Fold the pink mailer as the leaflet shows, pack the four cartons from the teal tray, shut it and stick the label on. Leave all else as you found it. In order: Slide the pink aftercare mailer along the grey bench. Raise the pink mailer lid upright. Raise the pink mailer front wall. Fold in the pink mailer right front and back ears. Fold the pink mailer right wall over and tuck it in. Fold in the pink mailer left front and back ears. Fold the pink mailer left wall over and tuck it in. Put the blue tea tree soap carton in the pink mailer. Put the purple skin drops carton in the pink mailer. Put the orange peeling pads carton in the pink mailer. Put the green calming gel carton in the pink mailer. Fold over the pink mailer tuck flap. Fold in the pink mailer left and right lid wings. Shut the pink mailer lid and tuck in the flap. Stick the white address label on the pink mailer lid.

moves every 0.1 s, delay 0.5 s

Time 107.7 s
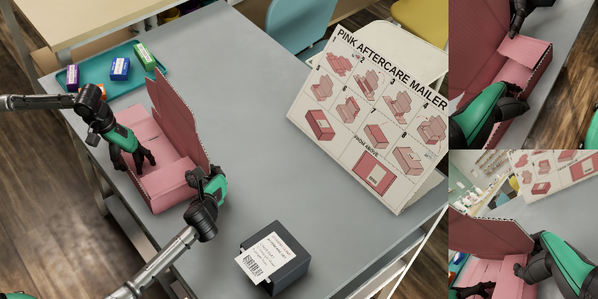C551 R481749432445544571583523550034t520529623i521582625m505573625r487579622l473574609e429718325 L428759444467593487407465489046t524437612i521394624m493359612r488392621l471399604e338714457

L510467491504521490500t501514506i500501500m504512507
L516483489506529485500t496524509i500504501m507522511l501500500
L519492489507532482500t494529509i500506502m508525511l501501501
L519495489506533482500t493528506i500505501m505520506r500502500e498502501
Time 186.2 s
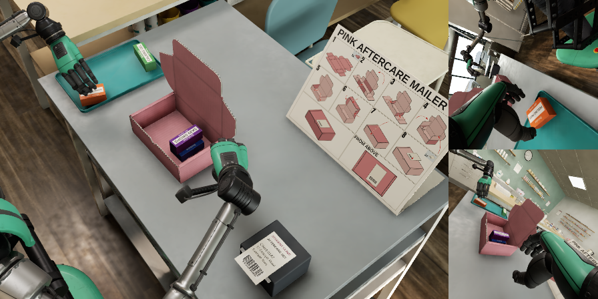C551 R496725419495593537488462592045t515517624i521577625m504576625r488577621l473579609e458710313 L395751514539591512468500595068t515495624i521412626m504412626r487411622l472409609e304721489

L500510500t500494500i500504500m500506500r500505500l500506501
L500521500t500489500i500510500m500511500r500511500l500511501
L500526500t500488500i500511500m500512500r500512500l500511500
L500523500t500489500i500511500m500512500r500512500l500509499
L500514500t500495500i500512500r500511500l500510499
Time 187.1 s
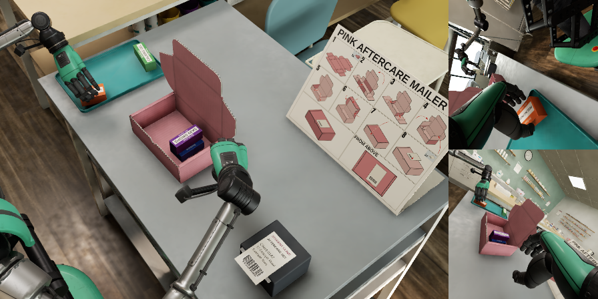C551 R496725418495593537487462592045t515517624i521577625m504576625r488577621l473579609e458710313 L395758514539591513469500595049t515485625i521421626m504422626r487421622l472420610e304723488

L499490500t502481497i499508499m500507499l500502500
L500467500t501483497i499510498
L503446499r500502500
L514444496500497500500
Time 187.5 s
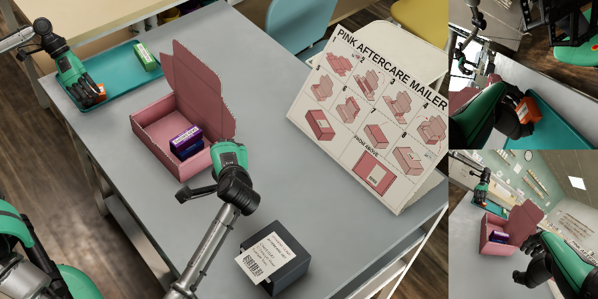C551 R496725418495593537487462592045t515517624i521577625m504576625r488577621l473579609e458710313 L395761514539591513469500595046t514486624i521424625m504424625r487427622l472426609e304724487

L529455492500493500500
L546475489500489500500
L558493485500486500500
L560501477500486499500
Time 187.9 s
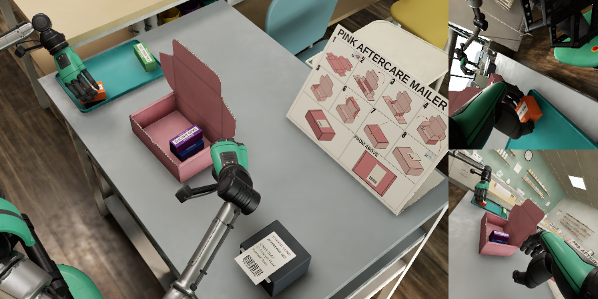C551 R496725419495593537487462592045t515517624i521577625m504576625r488577621l473579609e458710313 L395752514539591513469500595045t516483624i521423625m504424626r487427621l472428609e305721490

L558502470500488499500t499483497r500502500
L553502463500491499500
L549502457500493499500
L546502454500494499500
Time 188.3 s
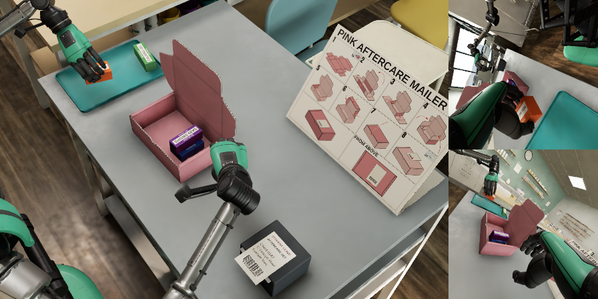C551 R496725418495593537487462592045t515517624i521577625m504576625r488577621l473579609e458710313 L411736511536592518457500590045t516483624i521424625m504424626r487427622l472428609e319721494

L544503454500495499500
L539510463500496499500
L532517475500497499500
L518513488
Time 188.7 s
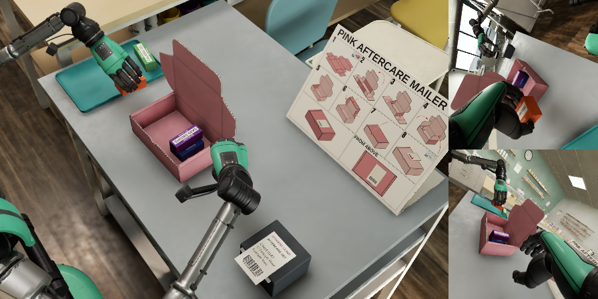C551 R496725419495593537487463592045t515517624i521577625m504576625r488577621l473579609e458710313 L432737500532592523444499583045t515483624i521424625m504424626r487427622l472428609e332724493

L506505496
hold
L499501500500500499500
Lt498483497i500509499
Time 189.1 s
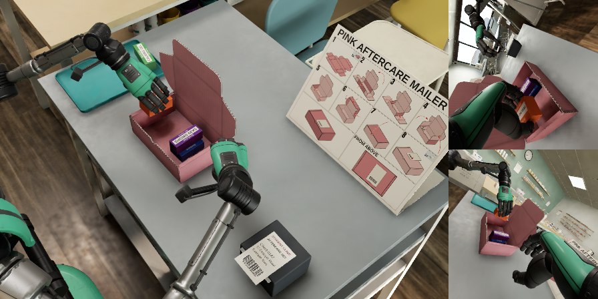C551 R496725418495593537487462592045t515517624i521577625m504576625r488577621l473579609e458710313 L451739482531592525438499578045t515483624i521424625m504424626r487427622l472428609e348726488

L500502501
L502514502
L503527503
L503533502
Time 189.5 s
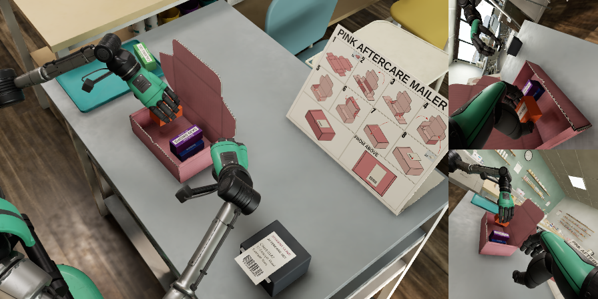C551 R496725419495593537487462592045t515517624i521577625m504576625r488577621l473579609e458710313 L456743478531592526437500578045t515483624i521424625m504424626r487427622l472428609e351728486

L502533501
L500528500
L499520500
L500511500
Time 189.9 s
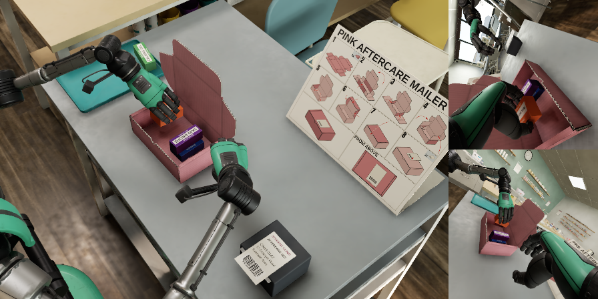C551 R496725418495593537487462592045t515517624i521577625m504576625r488577621l473579609e458710313 L456747479531591526437500578045t514483624i521424625m504424626r487427622l472428609e350730485

hold
Lt501483497m501508498r501500500
hold
Lt500487498i500507499m500506498
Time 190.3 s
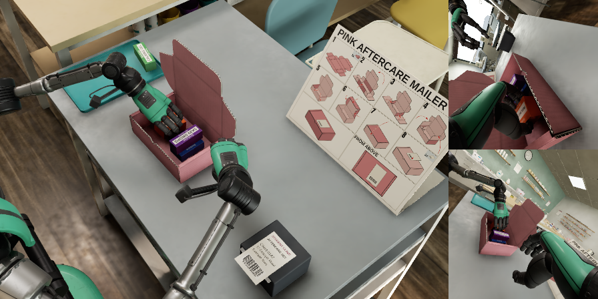C551 R496725418495593537487462592045t515517624i521577625m504576625r488577621l473579609e458710313 L457760479531591526437500578045t514483624i521424625m504423626r487428622l472428609e348733482

Lt499496500i500502500m500502500r500500501
L499502501t499500500i500499500m499499500l500499500
L500501501t499501500i500499500m500498500r500498501l500498500
L500497501t500501500i500498500m500498500r500497500l500497500
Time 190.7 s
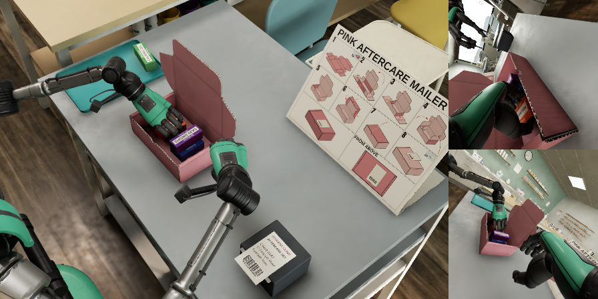C551 R496725418495593537487462592045t515517624i521577625m504576625r488577621l473579609e458710313 L457761479533591526437500578045t514483624i521424626m504424626r487428621l472428609e348733482

L499478500t500502500i500498500m500498500r500496500l500497500
L499457500t500505500i500495500m500495500r500492500l500493500
L496446503499498500500t500508500i500492500m500492500r500488501l500486500
L490450508498496501500t501506500
L475467523497490501500t501503500
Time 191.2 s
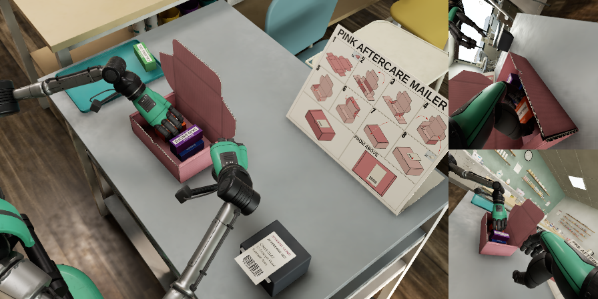C551 R496725418495593537487462592045t515517624i521577625m504576625r488577621l473579609e458710313 L457761479532591526437500578049t514486625i521422626m504422626r487427621l472426609e348733482

L461483538494483501500
L454493547493479502500
L455496549492478502500
L462497553491475502500
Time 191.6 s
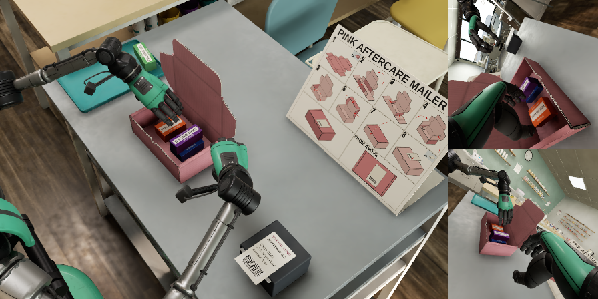C551 R496725418495593537487462592045t515517624i521577625m504576625r488577621l473579609e458710313 L455741481531592526435501576064t514493625i521414626m504414626r487415622l472412610e350727487

L472496559491472503500m500500499
L486495564490470503500
L498494567490469503500
L506495567489468503500
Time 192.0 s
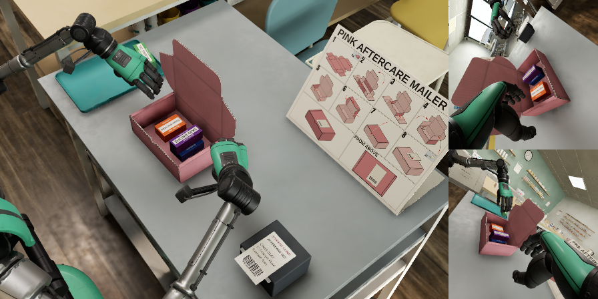C551 R496725419495593537487462592045t515517624i521577625m504576625r488577621l473579609e458710313 L437736499522595524416506554065t515493625i521413626m504413626r487413622l472411609e333726491

L510495567489467502500
L512496567490467502500
L512500563491469502500
L509516542495479502500
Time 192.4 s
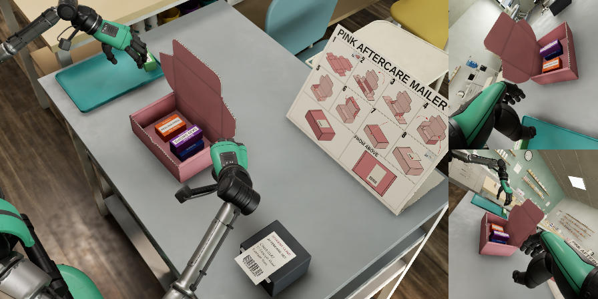C551 R496725418495593537487462592045t515517624i521577625m504576625r488577621l473579609e458710313 L429734526509598516401507512065t515493625i521413626m504413625r487413622l472411609e331721494

L504533520498490501500
L501542508500496500500
L501540502
L501525500
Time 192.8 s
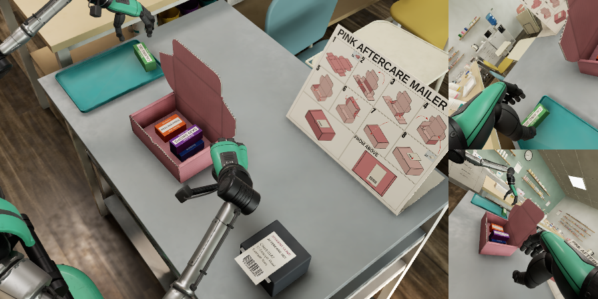C551 R496725418495593537487462592045t515517624i521577625m504576625r488577621l473579609e458710313 L432733551501600503405502469065t515493625i521413626m504413625r487413622l472411609e343714496

hold
L500500499501500500500
L500500499
L500502500t500498500i500501500m500503501r500502500l501501500
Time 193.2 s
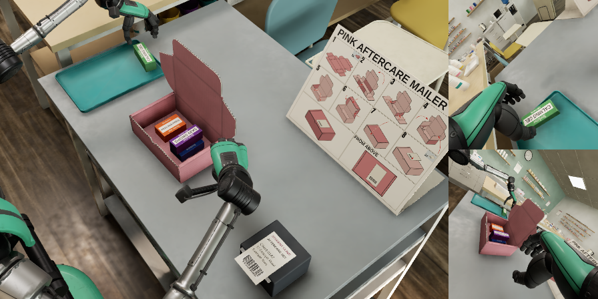C551 R496725418495593537487462592045t515517624i521577625m504576625r488577621l473579609e458710313 L433748560500600499411499455065t515493625i521413626m504413625r487413622l472411609e351713494

L499510501t500492500i500507500m500508501r500508500l501507500
L498519501500499500500t500489500i500510500m500512500r500512500l500511500
L498523501t500489500i500511500m500513500r500512500l500510499
L498522501500499500500t500490500i500512500m500513500r500513500l500510500
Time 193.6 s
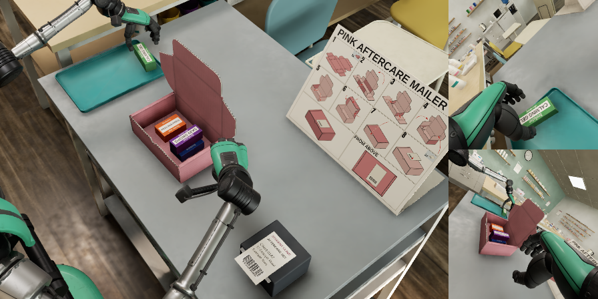C551 R496725418495593537487462592045t515517624i521577625m504576625r488577621l473579609e458710313 L433751560500600500411500455065t515493625i521413626m504413625r487413622l472411609e351714494

L499514501t500490500i500513500m500513500r500513500l500511500
Lt500490499i500513499m500506499r500506500l500512500
Lt500497499i500501499m500502499l500506500
Lt501489497i499501498m500502498r501503499
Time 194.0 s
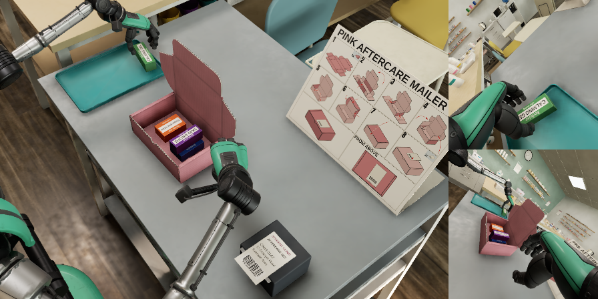C551 R496725418495593537487462592045t515517624i521577625m504576625r488577621l473579609e458710313 L433758560500600500411500454044t515483625i521423626m504426626r487425622l473422609e351716493

Lt501482495i499504498m500503498
Lt501481495i500506498m500504498
Lt500482496i500509498m501506498l500502500
Lt499483496
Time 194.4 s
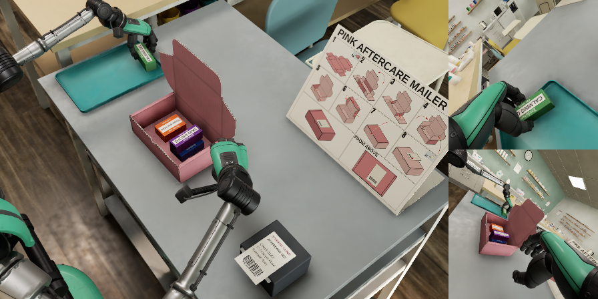C551 R496725418495593537487462592045t515517624i521577625m504576625r488577621l473579609e458710313 L433761560500600500411500454033t515480625i521433626m504433626r487434622l472435609e351717493

L500496500
L499487500
L500463500
L500443497500501500500
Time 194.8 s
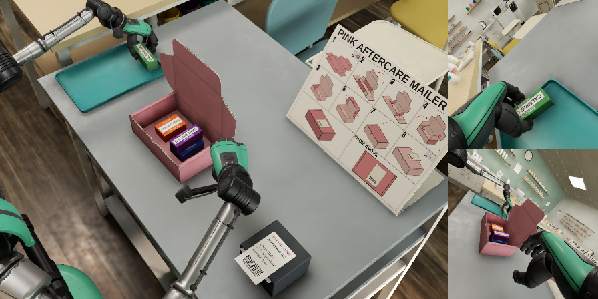C551 R496725418495593537487462592045t515517624i521577625m504576625r488577621l473579609e458710313 L433761560500600500411500454031t517478624i521431625m504432625r487434622l472435610e351717492

L499442482500510500500
L497455466500520500500
L496476450500529500500t498483496r500504499l501502499
L496493440500534500500
L497501435500537500500
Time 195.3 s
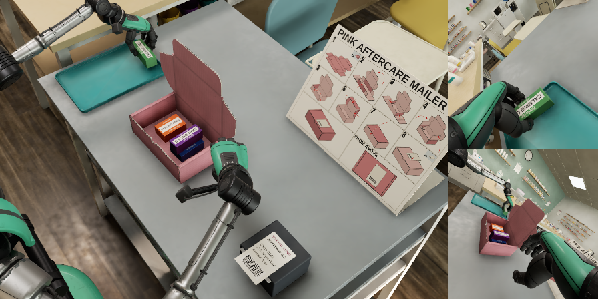C551 R496725419495593537487462592045t515517624i521577625m504576625r488577621l473579609e458710313 L433751560500600500411500454031t517478624i521432625m504433625r487434622l472435610e350713494

L499502435499538500500t497483496l501500500
L507502434499537501500
L517502435499534501500
L528502439499529500500
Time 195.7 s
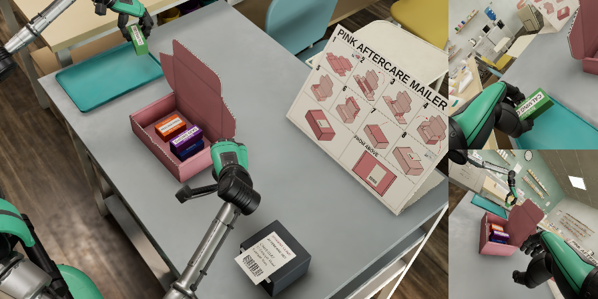C551 R496725418495593537487462592045t515517624i521577625m504576625r488577621l473579609e458710313 L432735544500600501401500484031t517478624i521432625m504433625r487434622l473436609e344716495

L537502444499525500500
L543503447499522500500
L545503451499519500500
L541509462499515500500t497483496i500507499m500505499
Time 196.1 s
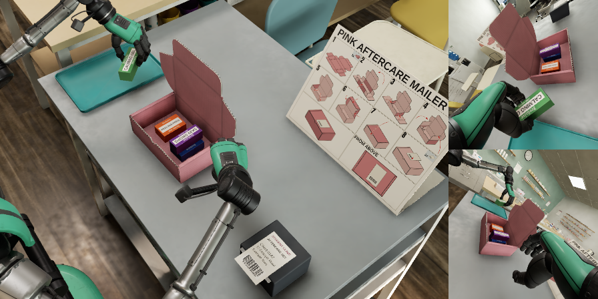C551 R496725418495593537487462592045t515517624i521577625m504576625r488577621l473579609e458710313 L433736516500600501407499537031t516478624i521432625m504433625r487434622l473435609e346720492

L534515475500511500500
L520512488500506499500
hold
hold
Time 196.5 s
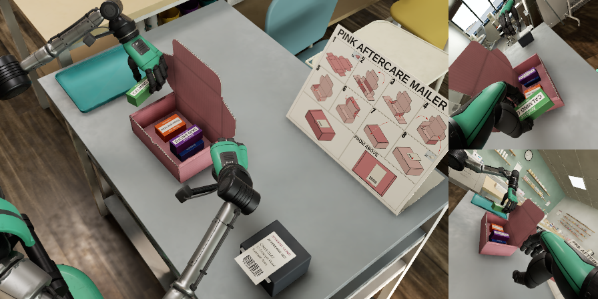C551 R496725419495593537487462592045t515517624i521577625m504576625r488577621l473579609e458710313 L450737493500600500427500568031t516478624i521432625m504433625r487434622l473435609e364718486

L499499500l499500500
hold
hold
L500513501
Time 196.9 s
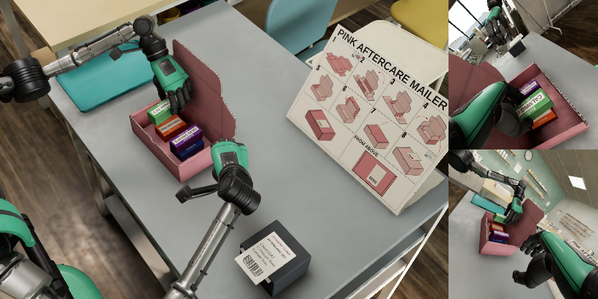C551 R497725418495593537487462592045t515517624i521577625m504576625r488577621l473579609e458710313 L462742483499600500437500578031t516478624i521432626m504433626r487434622l473435609e373715481

L500527501
L499529500
L500521500500501500500
L500512500
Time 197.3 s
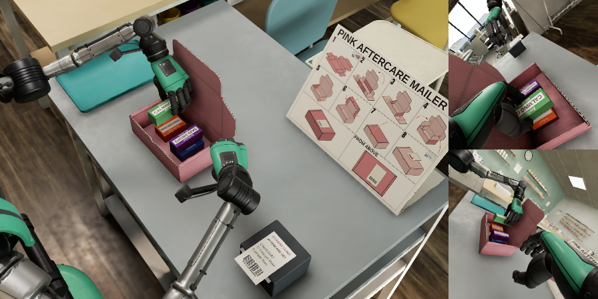C551 R496725418495593537487462592045t515517624i521577625m504576625r488577621l473579609e458710313 L462742483500600500437500577031t516478624i521432626m504433626r487434622l472434609e373715481

L500504500500500500500
hold
hold
L500499500t498491498i500504499m500503499r500502499
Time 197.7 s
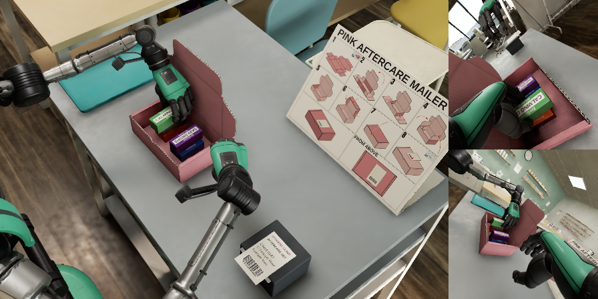C551 R496725418495593537487462592045t515517624i521577625m504576625r488577621l473579609e458710313 L462752483500600500437500577031t516478624i521432626m504433626r487434622l472434609e372719479

Lt501500500i500501500m500501500r500501500
L500498500t500501500i500499500m500499500r500499500l500499500
L499494500t500501500i500498500m500498500r500498500l500498500
L496477498t499501500i500497500m500497500r500497500l500497500
L490460497500499500500t499502500i500497500m500497500r500497500l500496500e493493511
L478457506498494498500t500507500i500491500m500490500r500488500l500487500
L465463517496490496500t500508500i500490500m500489500r501488499l500487500
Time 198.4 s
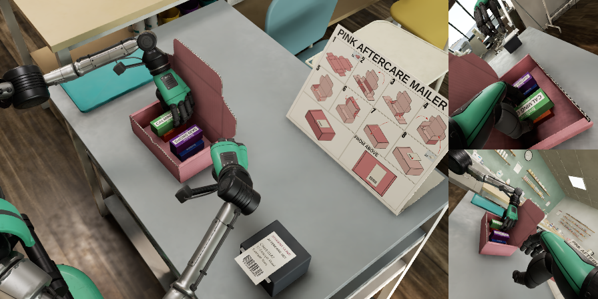C551 R496725418495593537487462592045t515517624i521577625m504576625r488577621l473579609e458710313 L462754483500600500437500578033t516480624i521432626m504433626r487434622l473434609e372719479

L455470527494486494500t500505500m500492499r501490499l500490500
L451476532493483493500l500495500
L450481537492483492500r500499500
L452485541491483490500t500499500
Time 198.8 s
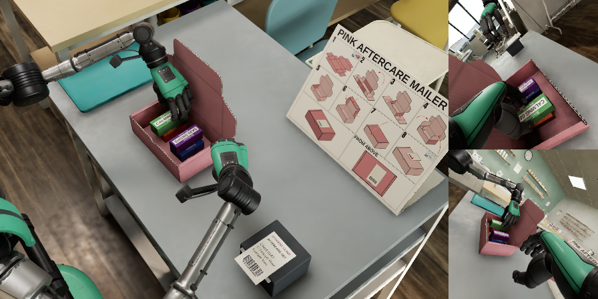C551 R496725418495593537487462592045t515517624i521577625m504576625r488577621l473579609e458710313 L459742483501600500436501577039t515482624i521428626m504429626r487430622l473430609e368718483

L456490547490483487500
L462495548491484485500
L477498531495490490500
L492500511
